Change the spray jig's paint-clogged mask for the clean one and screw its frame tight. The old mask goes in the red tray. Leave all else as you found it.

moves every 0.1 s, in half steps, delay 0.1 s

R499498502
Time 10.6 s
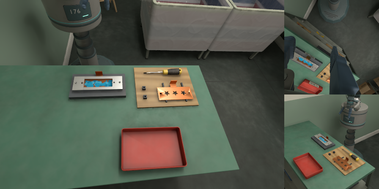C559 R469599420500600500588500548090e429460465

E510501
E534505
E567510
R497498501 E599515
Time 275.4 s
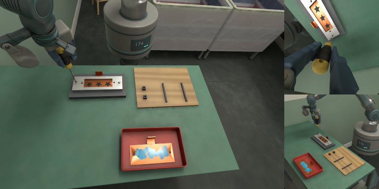C559 R440609341488597519440507420030e477508410

R514496504499384498500
R513496507500384500500
R513496509500384500500
R513496512500384498500
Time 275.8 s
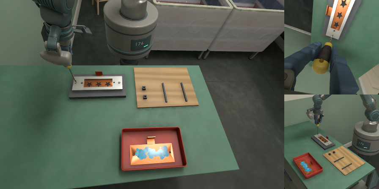C559 R442609341478597502523507403030e482501418

R510498512501386498500
R506498513501392498500
R503496514501400499500
R502496513500402500500
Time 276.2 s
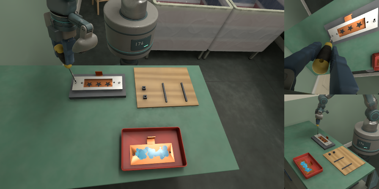C559 R444609343484598485587507452030e484496427

R499496513500402500500
R497496515500402500500
R496498514500402500500
R494498511500402500500
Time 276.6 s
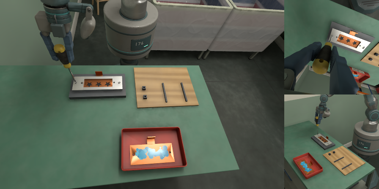C559 R443609346497598478597508522030e481494431

R492496510501398498500
R489496507501392498500
R488498505500388500500
R488498504498384501500
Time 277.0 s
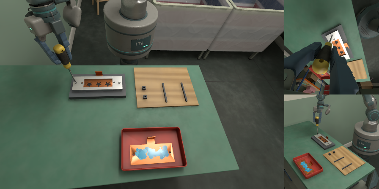C559 R441609347514598483553507584030e475497429

R488496503498382501500
R488496503500384500500
R492498502500418500500
R500500502500466500500
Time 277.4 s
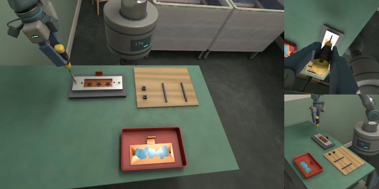C559 R439609347522598499472507596030e469503421

R501502504
R500506504498500499500
R501506503
R501502503
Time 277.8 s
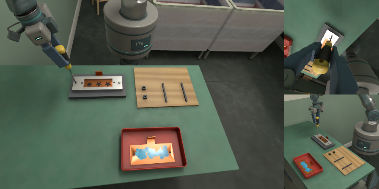C559 R438610347522598500465508593030e469504420

hold
hold
hold
hold
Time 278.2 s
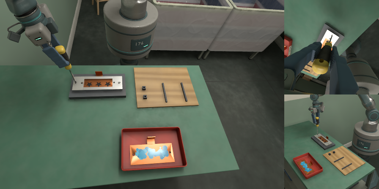C559 R438610347522598500465508593030e468504420

hold
hold
hold
hold
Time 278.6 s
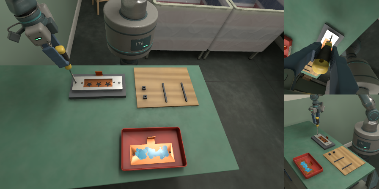C559 R438610347522598500465508593030e468504420

hold
hold
hold
hold
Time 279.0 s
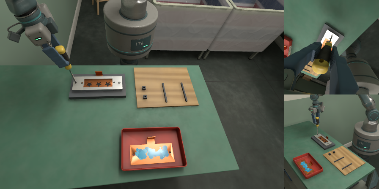C559 R438610347522598500465508593030e468504420

hold
hold
R510500508500550500500
R517502511501598503500
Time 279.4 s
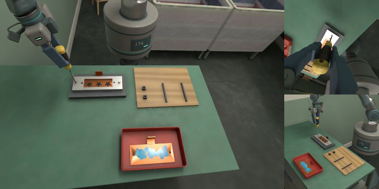C559 R439610347522598499469508595030e468504420

R520502511502616500500
R520502504504616498500
R518502498504614497500
R518502496503612497500
